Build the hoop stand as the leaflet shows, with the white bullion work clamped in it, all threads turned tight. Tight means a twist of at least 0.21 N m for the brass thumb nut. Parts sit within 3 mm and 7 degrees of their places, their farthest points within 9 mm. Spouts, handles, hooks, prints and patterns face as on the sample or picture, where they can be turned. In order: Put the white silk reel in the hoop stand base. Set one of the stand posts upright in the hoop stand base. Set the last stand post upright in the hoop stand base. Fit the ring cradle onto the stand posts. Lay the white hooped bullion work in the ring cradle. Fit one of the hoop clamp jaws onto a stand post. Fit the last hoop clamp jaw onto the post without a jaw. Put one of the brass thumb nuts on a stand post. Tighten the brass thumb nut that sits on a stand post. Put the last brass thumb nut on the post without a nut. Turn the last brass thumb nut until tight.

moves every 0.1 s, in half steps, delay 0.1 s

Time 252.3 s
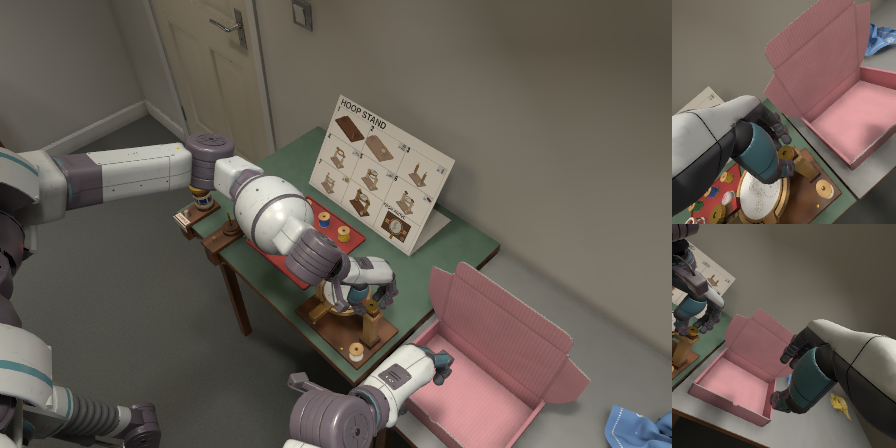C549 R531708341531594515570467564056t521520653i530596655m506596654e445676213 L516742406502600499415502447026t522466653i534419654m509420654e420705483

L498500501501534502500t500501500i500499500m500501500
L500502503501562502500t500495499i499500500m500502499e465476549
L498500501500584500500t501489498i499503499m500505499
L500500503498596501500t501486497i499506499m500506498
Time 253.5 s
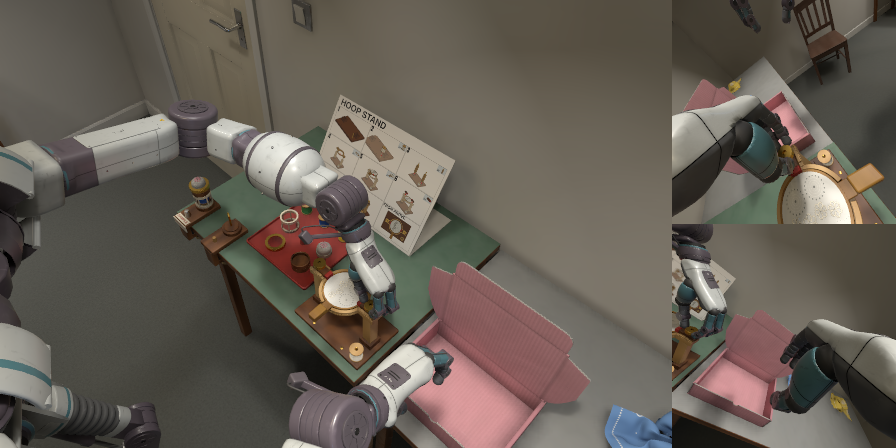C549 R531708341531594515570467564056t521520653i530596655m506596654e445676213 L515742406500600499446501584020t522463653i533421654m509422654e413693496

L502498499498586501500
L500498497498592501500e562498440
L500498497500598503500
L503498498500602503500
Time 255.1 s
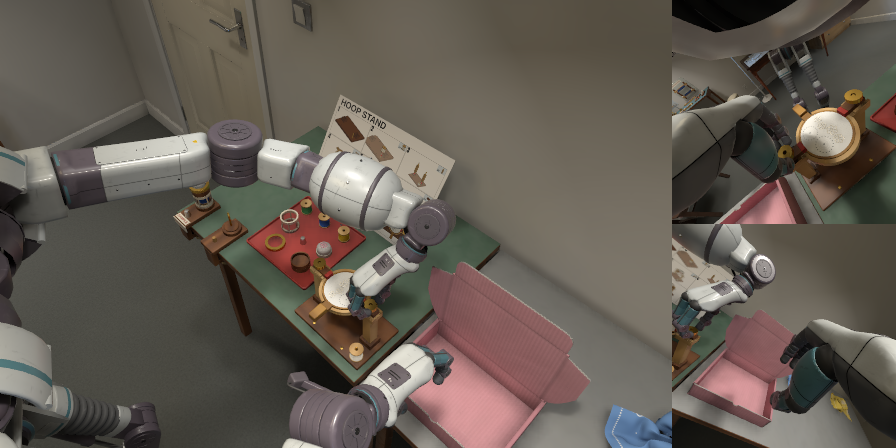C549 R531708341531594515570467564056t521520653i530596655m506596654e445676213 L516742406498600500585501552021t522463653i533421655m509422655e443681462

L500498500500490500500t500501500i500499500m500499500
L500498500500470500500m500499500
L498500501500444500500i500498500m500499500e470512550
L500502503500420500500t500501500m500498500
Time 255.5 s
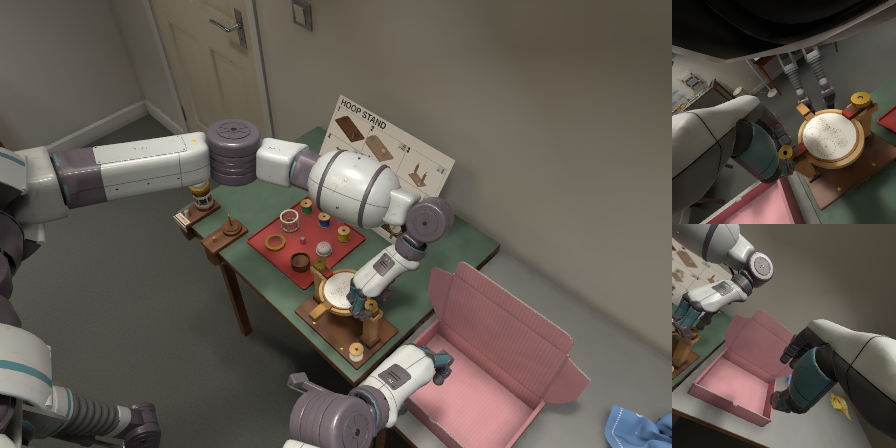C549 R531708341531594515570467564056t521520653i530596655m506596654e445676213 L516742406499600501574500567024t522465653i534420654m509421654e441682466

L498500504499404498500t500503500i499496500m500497500e436518591
L498500504499398498500i499497500
L497498502499398498500i500498500m500497500e421508598
L496502501496398498500m500497500
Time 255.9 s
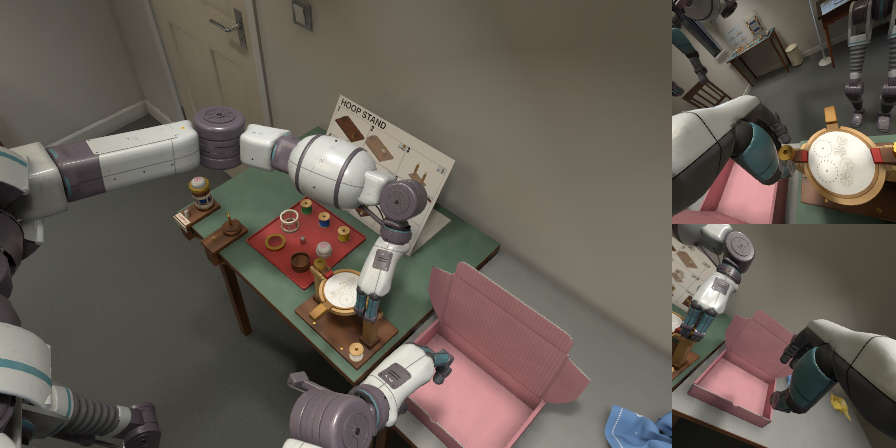C549 R531708341531594515570467564056t521520653i530596655m506596654e445676213 L516742406498600501524499597030t522468653i533416654m509418654e431685479

L498500501498402497500e427492583
L498498501498410497500e439466569
L497498500498418497500t500501500
L497500500498424497500e463458541
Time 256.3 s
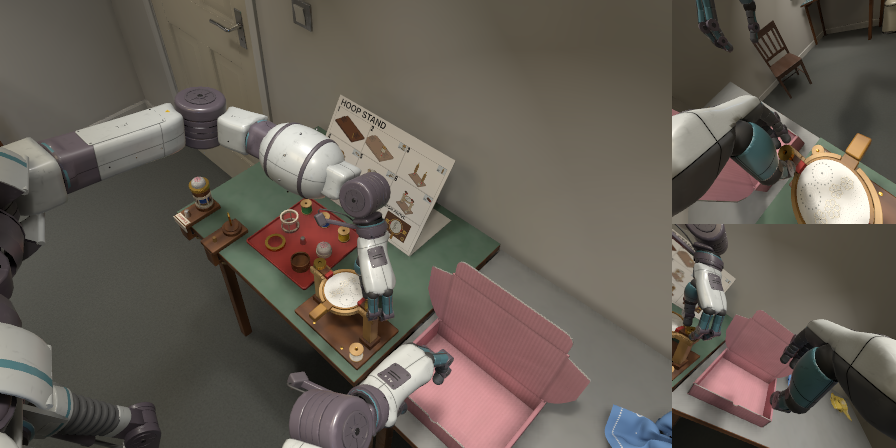C549 R531708341531594515570467564056t521520653i530596655m506596654e445676213 L516742407499600500460499592032t522468653i533416654m509415655e419682495

L497502500498430497500
L499502498499432498500e475516517
L498502497500430497500e475572504
L498506497500424497500e479614489
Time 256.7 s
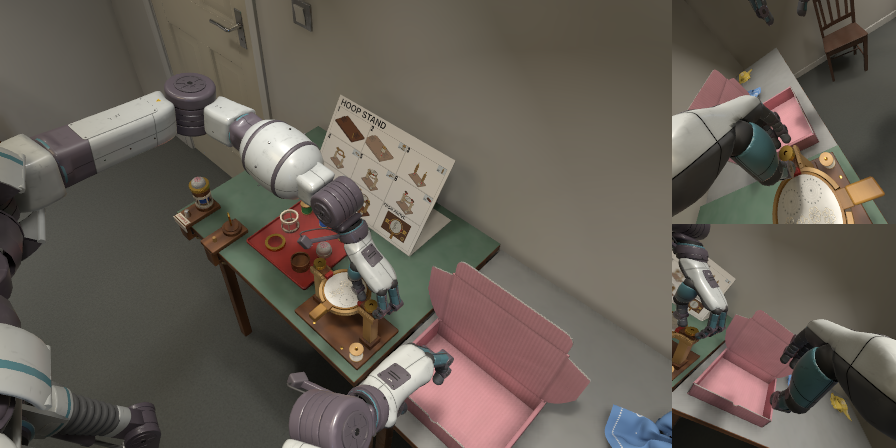C549 R531708341531594515570467564056t521520653i530596655m506596654e445676213 L515742406499600499422500562032t521469653i533416654m509415655e413677501

L500502500500418497500e488620471
L500500500502410499500
L499500498503404498500
L500500497504400499500
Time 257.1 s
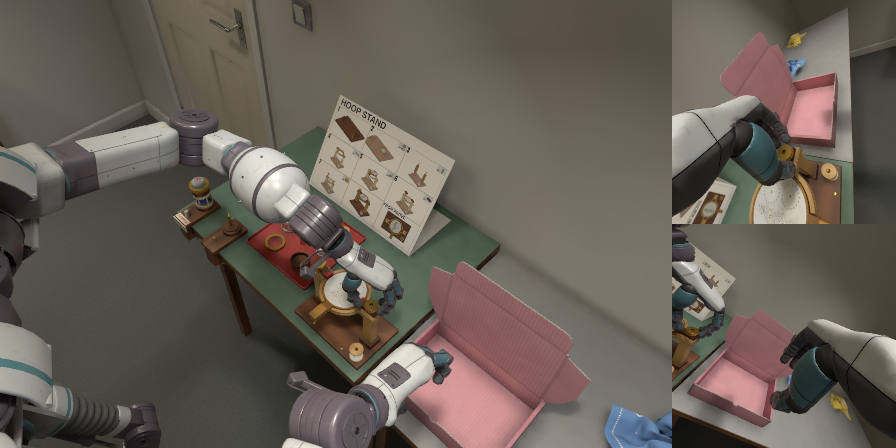C549 R531708341531594515570467564056t521520653i530596655m506596654e445676213 L515742406501600498400501509032t521469653i533416654m509415655e410698496

L499502496504408499500t500498500i500502500m500503500
L502500499504426499500t500496500i500503500m500505500
L500502500504448499500i500503500m500505500
L498502501503472500500t500496500i500503500m500505500
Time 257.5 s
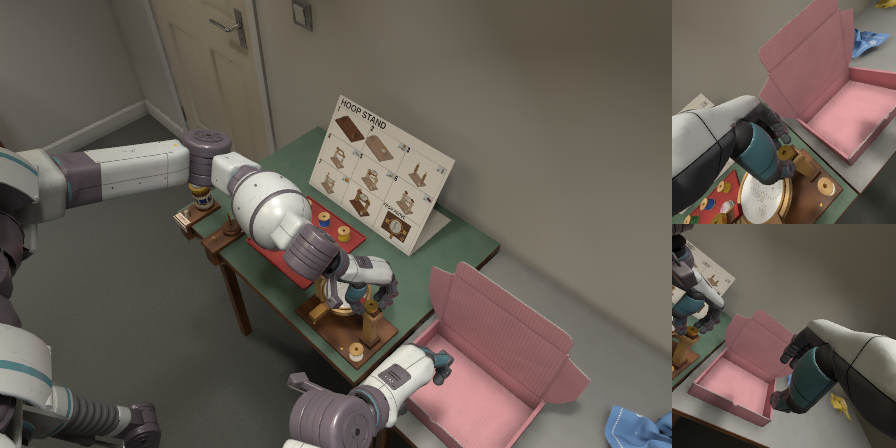C549 R531708341531594515570467564056t521520653i530596655m506596654e445676213 L515742406502600499412501453027t522466653i533418654m509419655e418705485

L499500498503498500500t500497500i500503500
L498500501503526500500t500502501i500503501m501500500e489484521
L498502501501552502500t500498499i500499500m500502499
L500502503501578502500t500493498i500501499m500504498
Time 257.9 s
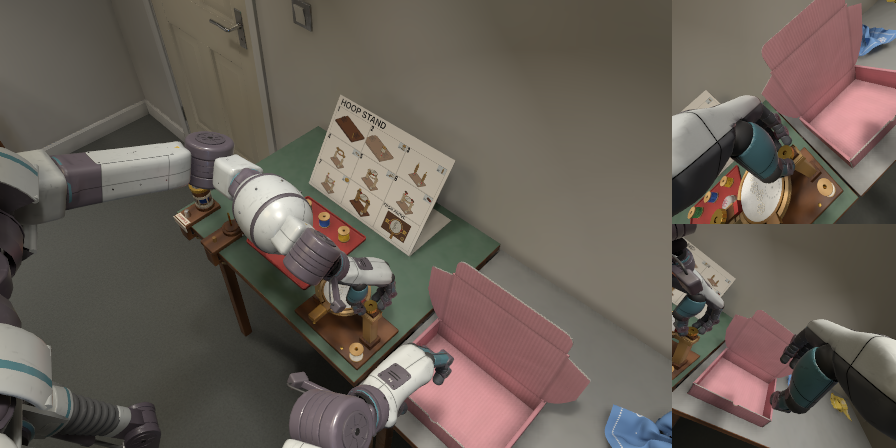C549 R531708341531594515570467564056t521520653i530596655m506596654e445676213 L515742406502600500410502456024t522466654i534421655m509421655e420705484

L500502503498594501500t501487496i499504498m499506497e449472562
L500500503497598500500t500487497
L500500503496596501500i499506499m500506498
L500500500496588501500e483458533
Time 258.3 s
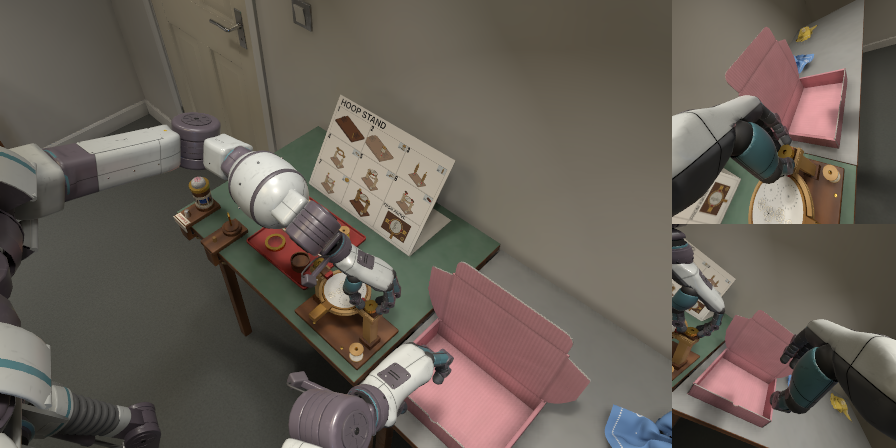C549 R531708341531594515570467564056t521520653i530596655m506596654e445676213 L515742406501600501401501517021t523463652i533420654m508422654e412699495

L503498500496582501500
L504498502498580501500
L503500500498580501500
L503500500498580501500
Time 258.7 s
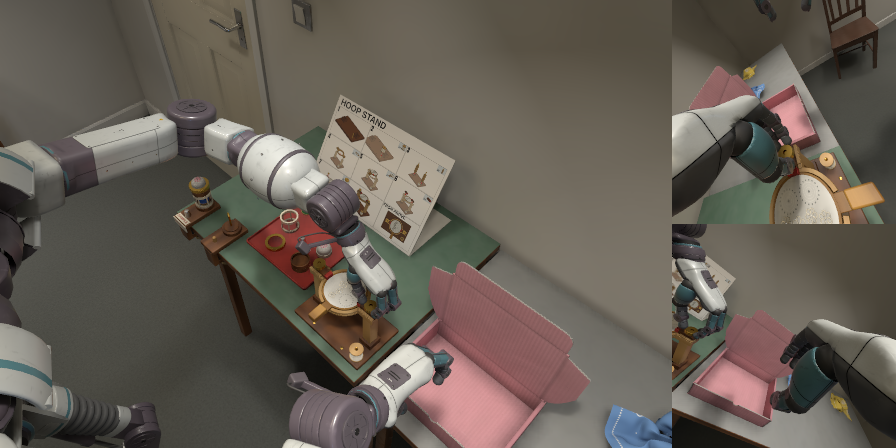C549 R531708341531594515570467564056t521520653i530596655m506596654e445676213 L515742406501600500426500568021t523463653i533420654m509422654e410692499

L501500502497580502500
L502500499497584502500
L502500499498590501500e558500444
L500500497500598503500
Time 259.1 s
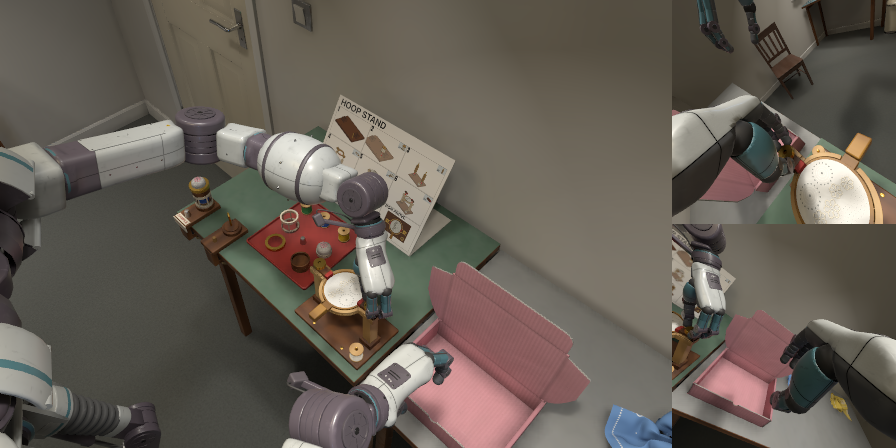C549 R531708341531594515570467564056t521520653i530596655m506596654e445676213 L515742406500600499474501597021t523463653i533420654m509422654e416694493

L502498499500602503500
L500500497500602503500e582476413
L502500499501602502500e581458411
L500498497501602502500
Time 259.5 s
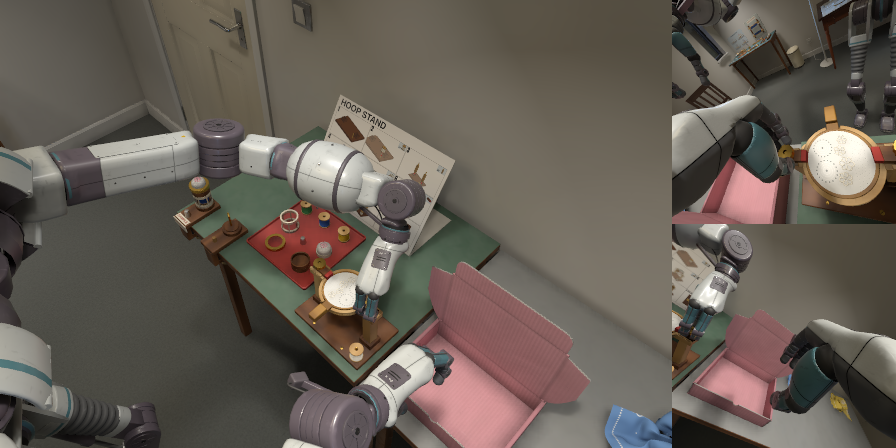C549 R531708341531594515570467564056t521520653i530596655m506596654e445676213 L516742407500600499541501591021t523463653i533420655m509422654e430692479

L500498497502590503500e561464416
L500500497502570503500e547456436
L500498500504542502500t498489497
L500498500501518502500
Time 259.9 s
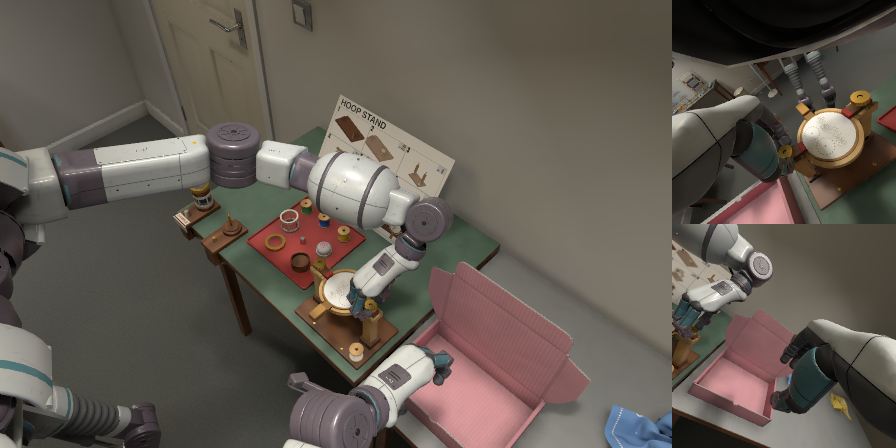C549 R531708341531594515570467564056t521520653i530596655m506596654e445676213 L516743406499600500583501556021t523463653i533420655m509422654e442684464

hold
hold
hold
hold
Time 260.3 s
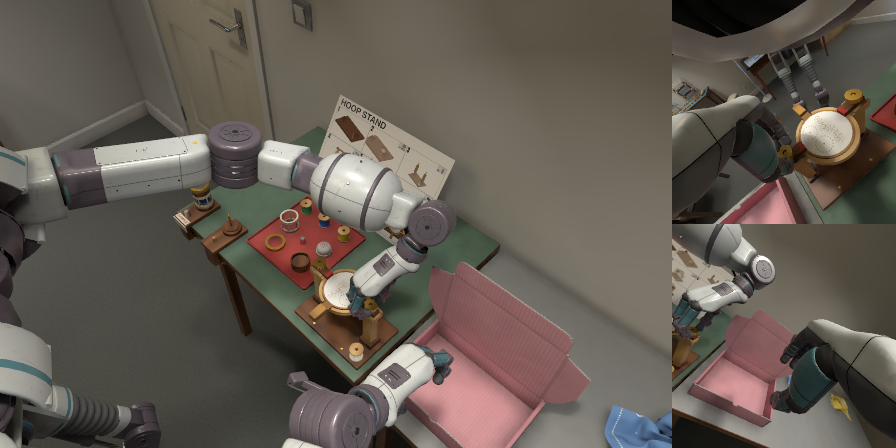C549 R531708341531594515570467564056t521520653i530596655m506596654e445676213 L516743406498600500585501552021t522463653i533420655m509422654e443682461

L500500500500502500500t499490497m500505498
L498500501500500500500t500496499i500502499m500502499e500492503
L498498501500484500500t500501500i500499500m500499500
L498498501502460499500
L498500501500432500500i500499500
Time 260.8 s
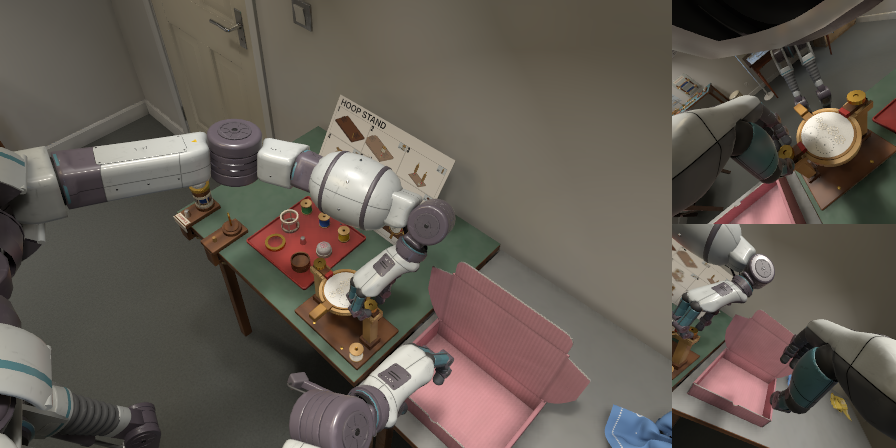C549 R531708341531594515570467564056t521520653i530596655m506596654e445676213 L516742406498600501581501558024t521465653i534420654m509421654e443681462

L500500503499412498500t500501500i500499500m500499500e446518584
L498500504499402498500t500502500i500498500m500498500
L498498504499398498500t500504500i500497500m500497500e424512598
L498498501499398498500
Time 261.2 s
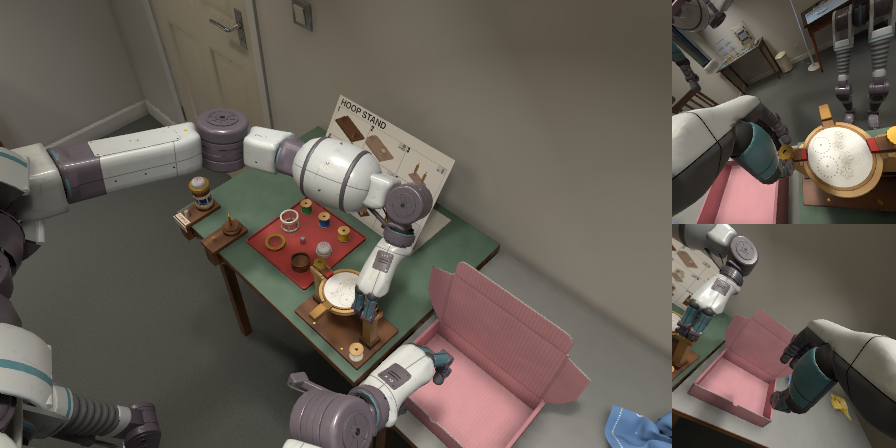C549 R531708341531594515570467564056t521520653i530596655m506596654e445676213 L516742407498600501535499594027t521466653i534418655m509419654e434684476

L497498500498398497500t500501500m500497500e423498587
L496500498498406497500i500499500e433480576
L497500500498414497500t500500501m500498500e444462565
L500500500498420497500t500501500
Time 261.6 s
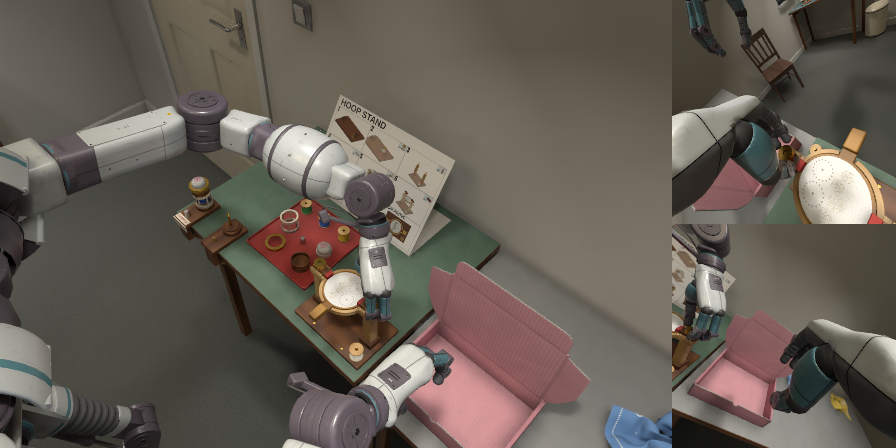C549 R531708341531594515570467564056t521520653i530596655m506596654e445676213 L515742406498600500462499592032t521468653i534416655m509416654e418681496

L499500498498426497500
L497500500498432497500e471488525
L496500498499432496500e472534513
L498500497500426497500e476584498
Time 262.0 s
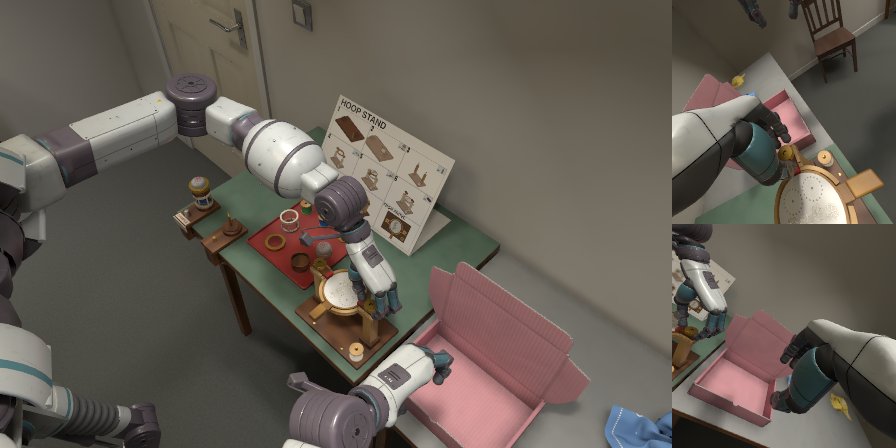C549 R531708341531594515570467564056t521520653i530596655m506596654e445676213 L515742406500600499423501563033t521469653i534415655m509416654e412679501

L498504497500422497500e483620481
L502502499502414499500e495612466
L502500499502408499500
L500498497503402498500
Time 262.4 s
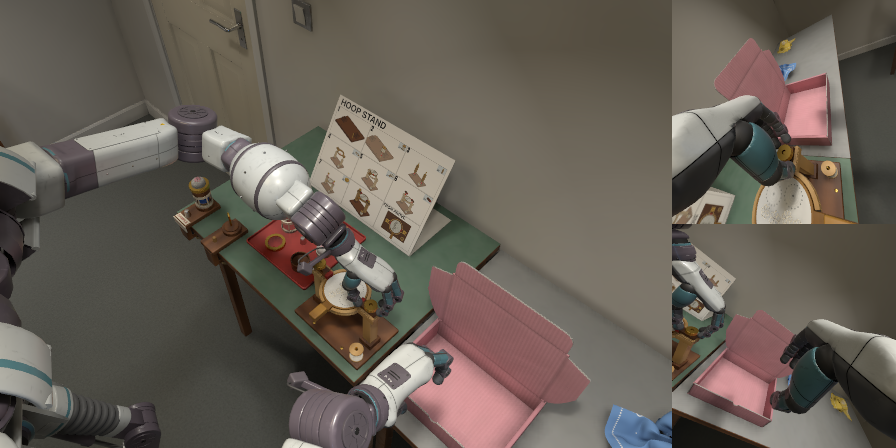C549 R531708341531594515570467564056t521520653i530596655m506596654e445676213 L515742406500600498401500511033t521469653i534415655m509416654e411699495

L500500497503400498500i500501500m500501500
L500502497504414499500t500496500i500504500m500504500e551526438
L502502499504434499500i500505500m500505500
L501500502504460499500i500505500m500505500
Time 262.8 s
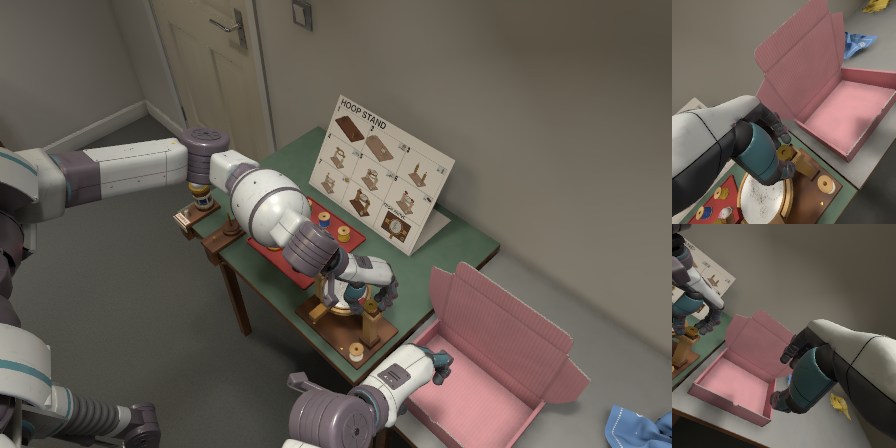C549 R531708341531594515570467564056t521520653i530596655m506596654e445676213 L515742406502600498409501458029t521467653i534418655m509418654e417704487

Lt500497500i500504500m500504500
L498498501503510500500t500501500i500501500m500501500
L500500500503534500500t501496499i500502499m500502499
L498500501501562502500t501491498i499503499m500504498e466476548
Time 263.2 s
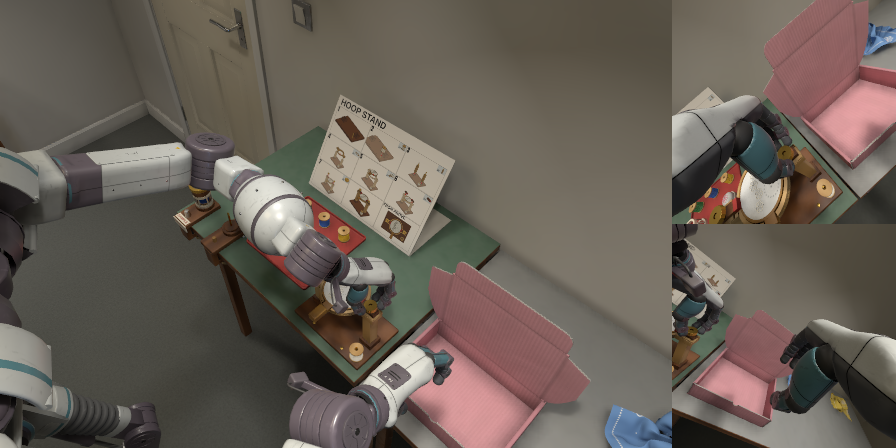C549 R531708341531594515570467564056t521520653i530596655m506596654e445676213 L515742406502600500410502456024t521466653i534422654m509421655e419705485

L498500501498586501500t501487497i499505499m500505498
L500500503498596501500
L500500503497598500500t500488497i499507498m500506498e459468551
L501498502497592500500
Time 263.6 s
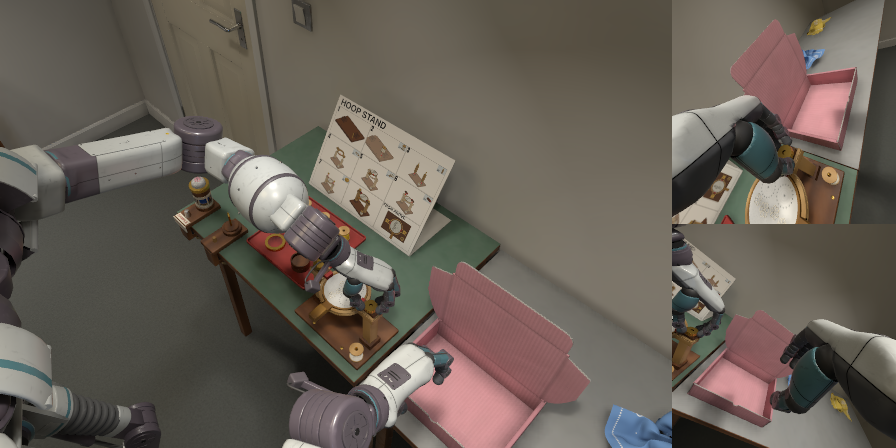C549 R531708341531594515570467564056t521520653i530596655m506596654e445676213 L515743406501600501400501507021t522463652i533422655m509421654e413701493

L502498503496586501500e486454528
L503498500497580502500
L502498503497578502500
L500500500496578501500
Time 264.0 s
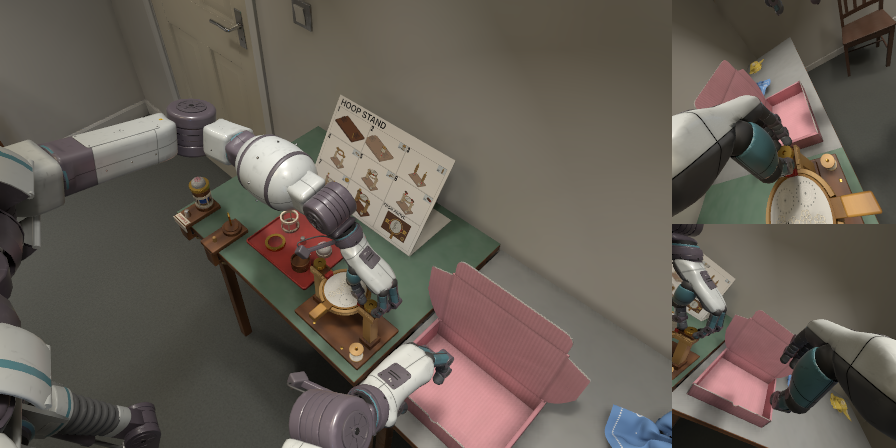C549 R531708341531594515570467564056t521520653i530596655m506596654e445676213 L515743406500600500425500566020t522463653i533422654m509422654e411692498

L501498502497580500500
L503498500498584501500
L503498498500586503500
L503498498500592503500e564498439
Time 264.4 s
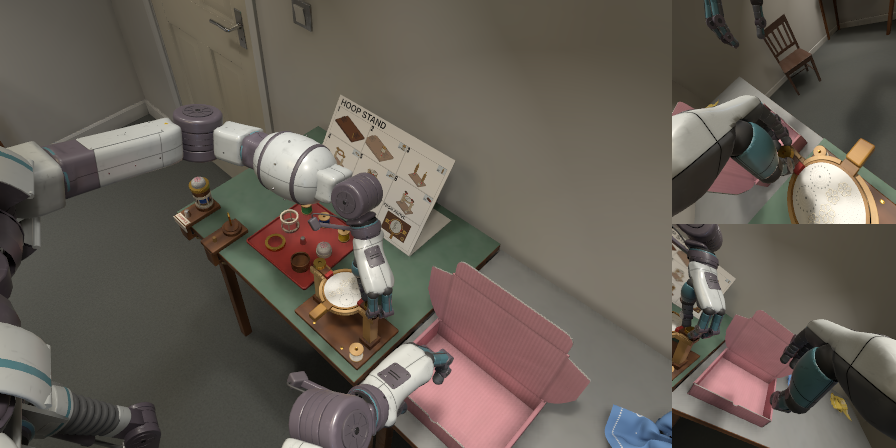C549 R531708341531594515570467564056t521520653i530596655m506596654e445676213 L515742407500600500466501594021t522463653i533422654m509422654e415693495

L500498497500598503500t499488497
L502498499500602503500
L500498497500604503500e582466410
L502498496500604503500
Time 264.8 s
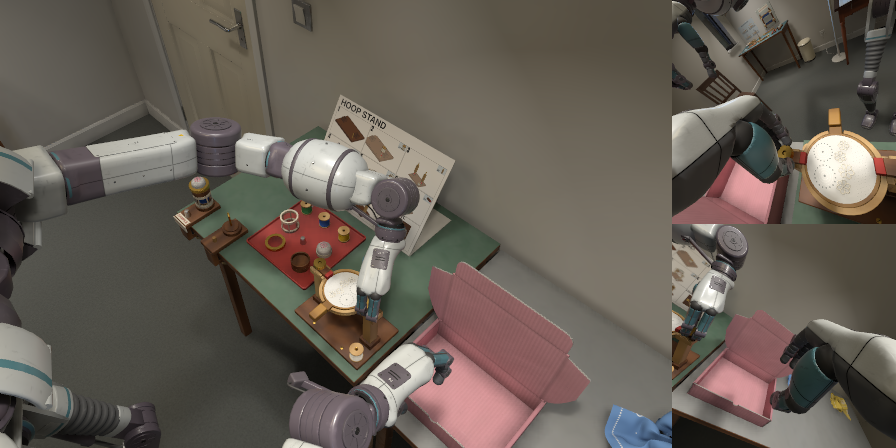C549 R531708341531594515570467564056t521520653i530596655m506596654e445676213 L516743407500600499531501595020t522463653i533422654m509422654e427693481

L500498497501598502500e572458410
L500500497502580503500e556460425
L500496500504558502500e541452449
L500498500503532500500
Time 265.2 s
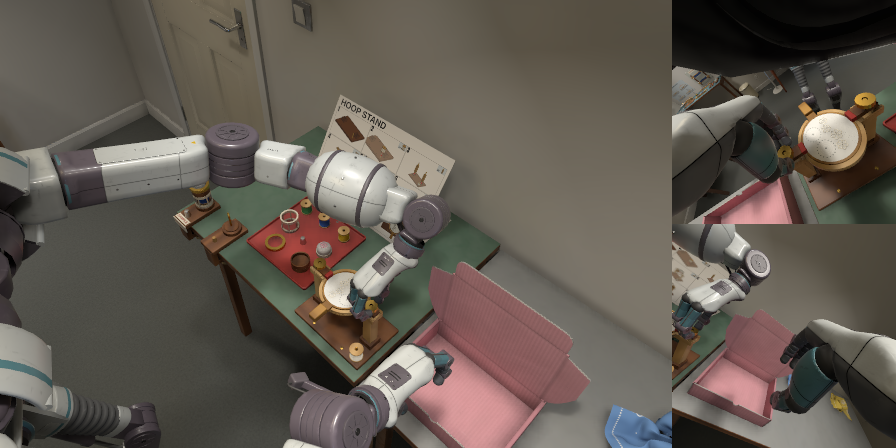C549 R531708341531594515570467564056t521520653i530596655m506596654e445676213 L516743406499600500580501560020t522463653i533423654m509422654e440685465

hold
L498498501501504502500
hold
hold
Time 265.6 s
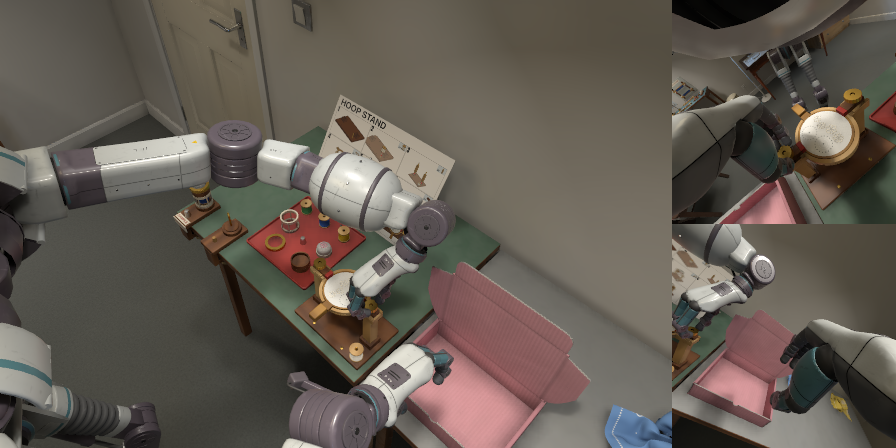C549 R531708341531594515570467564056t521520653i530596655m506596654e445676213 L516743407498600501586501552020t522463653i533422654m509422654e443682461

Lt499489497
Lt499495499i500503499m500503499
L500498500500498500500t501500500i500499500m500499500
L500498500500482500500t500501500
L500498500500460500500m500499500e481504535
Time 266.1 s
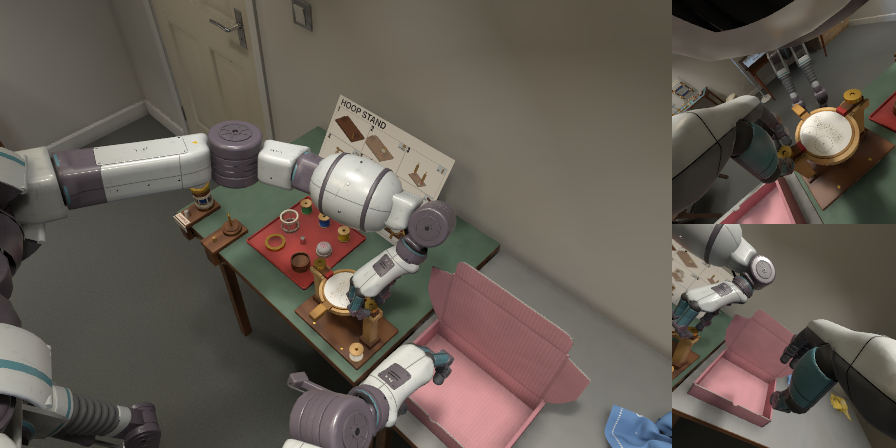C549 R531708341531594515570467564056t521520653i530596655m506596654e445676213 L516743406498600501585501552022t522464653i534422654m509421654e443682461

L498500501500434500500t500501500i500499500m500499500
L500500503499412498500t500501500i500498500e444516585
L498502504499400498500t500503500i500496500m500497500
L498500504499398498500t500503500
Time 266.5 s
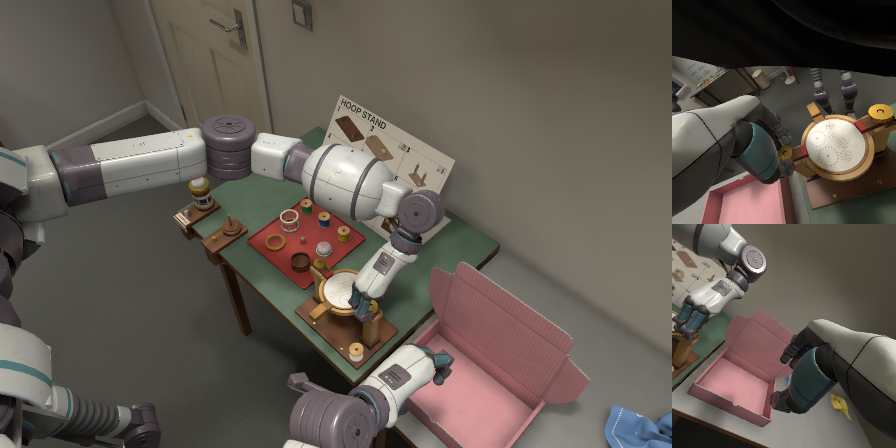C549 R531708341531594515570467564056t521520653i530596655m506596654e445676213 L516743406498600501558500582026t521466653i534420654m509419654e437684472

L497500502499398498500t500502500i500498500e421508595
L497498500498398497500i500499500m500498500
L497498500498406497500i500499500e431476578
L497500500498414497500e444462562
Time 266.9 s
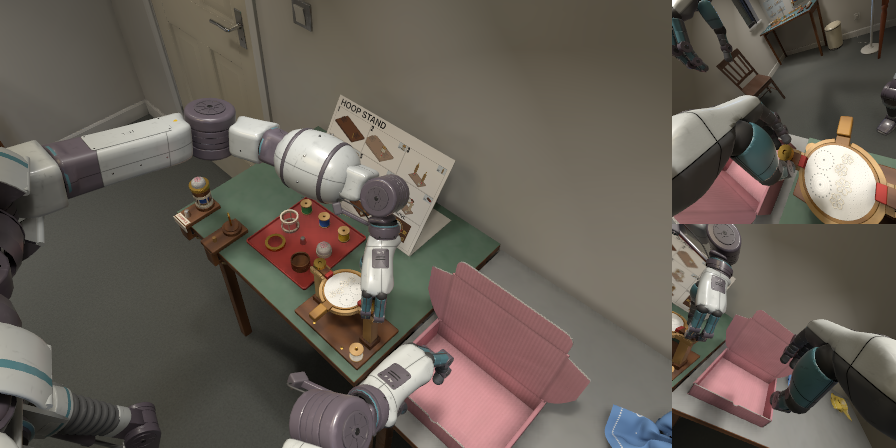C549 R531708341531594515570467564056t521520653i530596655m506596654e445676213 L516742406498600501483499598031t521468653i534417654m509416654e420683493

L498498501498420497500i500499500
L497502500498426497500
L497502500498432497500e474488525
L498502497499432498500e474534512
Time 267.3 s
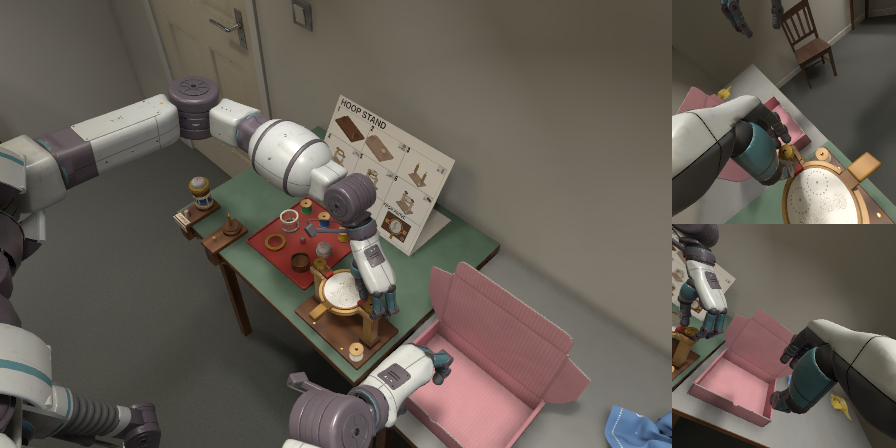C549 R531708341531594515570467564056t521520653i530596655m506596654e445676213 L515742406499600499435500576032t521468653i534416654m509416655e413677500

L498502497500426497500e476584498
L499502498500422497500e483620481
L500502500502414499500e495612466
L500502500502408499500
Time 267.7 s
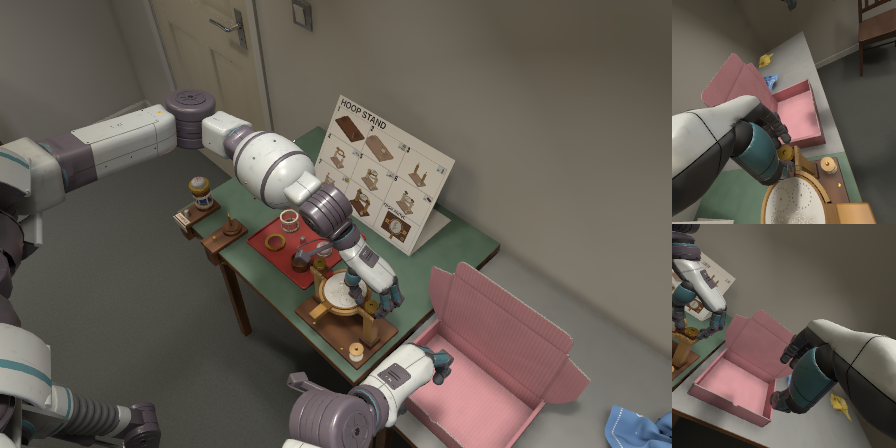C549 R531708341531594515570467564056t521520653i530596655m506596654e445676213 L515742406500600498409501541032t521468653i534416654m509416655e410690499

L500498497503402498500
L500502497504400499500m500501500
L500502497504414499500t500496500i500504500m500505500
L502500499504434499500e546516448
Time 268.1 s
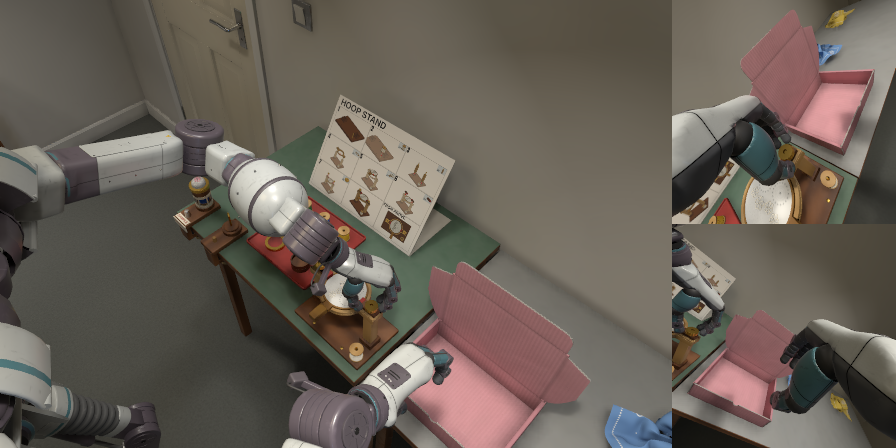C549 R531708341531594515570467564056t521520653i530596655m506596654e445676213 L515742406501600498405501468032t521468653i534416654m509416655e417704487

L500502500504460499500t500496500i500505500m500505500
Lt500497500i500504500m500503500
L498500501503510500500t500501500i500499500m500501500
L498502501501534502500t501495499i500501500m500503499
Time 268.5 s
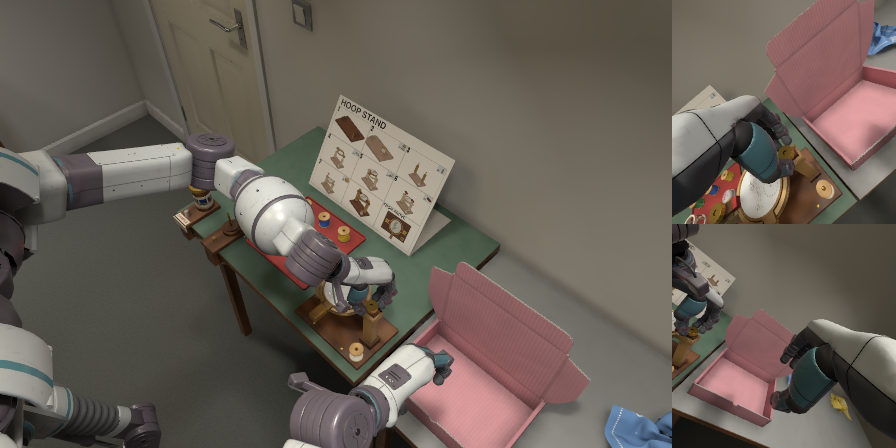C549 R531708341531594515570467564056t521520653i530596655m506596654e445676213 L515742406502600499415502447024t521465653i534420655m509421655e421705483

L498502501501562502500t501490498i499504499m499505498e464478548
L498500501500586500500t501487496i499506498m499506497
L500500503498598501500t500488497i499506498
L500500503497598502500t500487497i499507498m500507498e459468551
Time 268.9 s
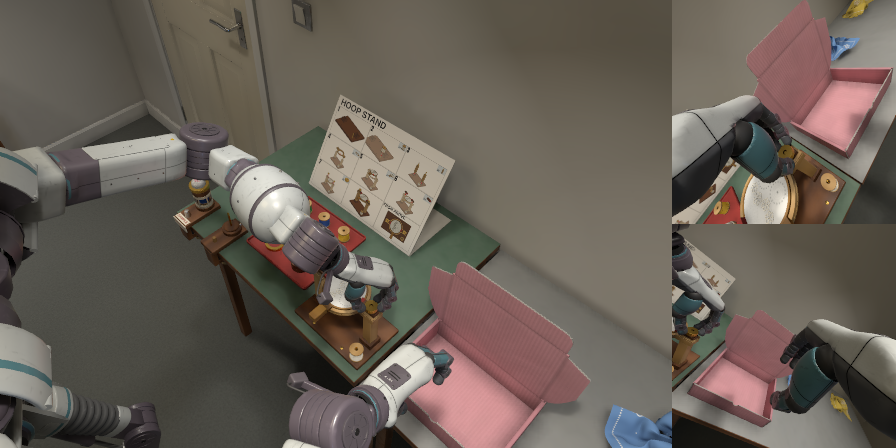C549 R531708341531594515570467564056t521520653i530596655m506596654e445676213 L515742406501600501402501482021t522463653i533421655m509422654e415702490

L501498502496592501500t500488497
L501498502497586500500e486456528
L500498500497580500500
L501498502496578501500
